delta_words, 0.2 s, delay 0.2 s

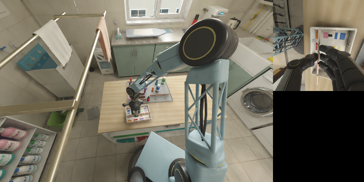R -4 787 331, 6 97 -25, -14 26 96, 0, tips 0 -11 175, 30 9 177, 0 10 178, -30 10 178. Base. Head 31 53. Camera 874, 0 80 60, 100 0 0

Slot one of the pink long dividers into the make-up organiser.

R down 9 near 1 tipright 1t500527485i500484492m500485493r500485493 B500500500 E499500
